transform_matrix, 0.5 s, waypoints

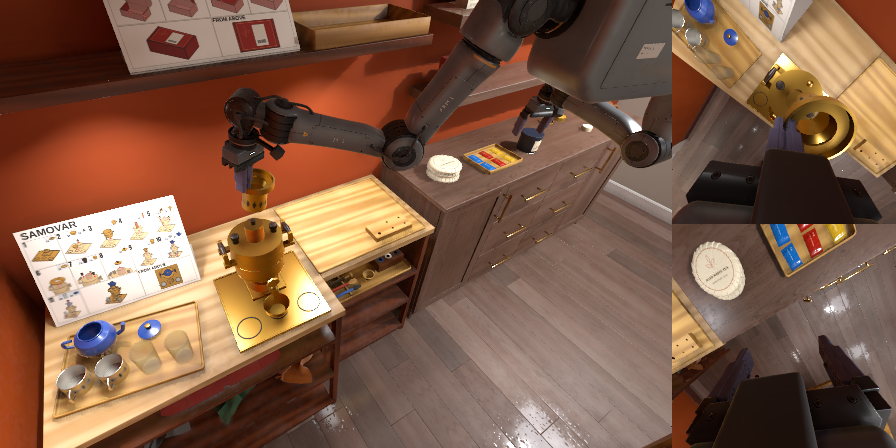R 367 -270 1149, 16 -1 -99, -7 -100 0, 94. L 186 777 1207, 4 16 -99, 68 -73 -9, 5. Base. Camera -565 763 1732, 71 -22 -67, -28 -96 3
right matrix: 0.985 -0.066 0.158 0.367 -0.066 -0.998 -0.007 -0.270 0.158 -0.003 -0.987 1.149; gripper: 0.094
left matrix: 0.731 0.681 0.042 0.186 0.668 -0.727 0.157 0.777 0.138 -0.086 -0.987 1.207; gripper: 0.005
base: 0.000 0.000 0.000

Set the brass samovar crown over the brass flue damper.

right matrix: 0.987 -0.067 0.149 0.367 -0.067 -0.998 -0.010 -0.270 0.150 0.000 -0.989 1.149
left matrix: 0.734 0.679 0.007 0.174 0.679 -0.734 0.007 0.807 0.010 -0.001 -1.000 1.177; gripper: 0.000
